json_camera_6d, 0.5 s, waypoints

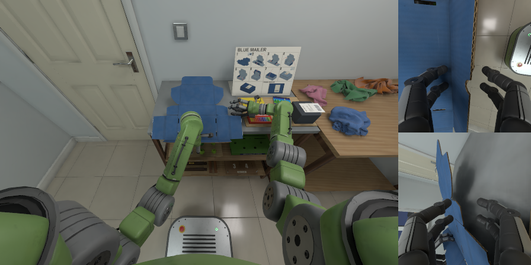R 201 -145 795, -85 -12 51, 42 40 81, 47, tips 18 -31 146, 18 31 147, -18 31 146, -18 -31 147. L -22 60 720, 2 36 93, 1 93 -36, 64, tips 18 40 146, 18 -40 147, -18 -40 147, -18 40 147. Base. Camera 1460, 0 -61 -79
{"right": {"position": [0.201, -0.145, 0.795], "rotation": [0.305, -0.907, 0.291, 0.422, 0.403, 0.812], "gripper": 0.047, "thumb": [0.018, -0.031, 0.146], "index": [0.018, 0.031, 0.147], "middle": [-0.018, 0.031, 0.146], "ring": [-0.018, -0.031, 0.147]}, "left": {"position": [-0.022, 0.060, 0.720], "rotation": [1.000, -0.018, -0.020, 0.010, 0.932, -0.362], "gripper": 0.064, "thumb": [0.018, 0.040, 0.146], "index": [0.018, -0.040, 0.147], "middle": [-0.018, -0.040, 0.147], "ring": [-0.018, 0.040, 0.147]}, "base": [0.000, 0.000, 0.000]}

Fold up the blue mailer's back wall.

{"right": {"position": [0.172, -0.146, 0.797], "rotation": [0.240, -0.925, 0.294, 0.416, 0.371, 0.830], "gripper": 0.039, "thumb": [0.018, -0.027, 0.146], "index": [0.018, 0.026, 0.147], "middle": [-0.018, 0.027, 0.146], "ring": [-0.018, -0.026, 0.147]}, "left": {"position": [-0.022, 0.061, 0.722], "rotation": [1.000, -0.019, -0.021, 0.010, 0.930, -0.367], "gripper": 0.064, "thumb": [0.018, 0.040, 0.147], "index": [0.018, -0.039, 0.147], "middle": [-0.018, -0.038, 0.147], "ring": [-0.018, 0.039, 0.147]}, "base": [0.000, 0.000, 0.000]}
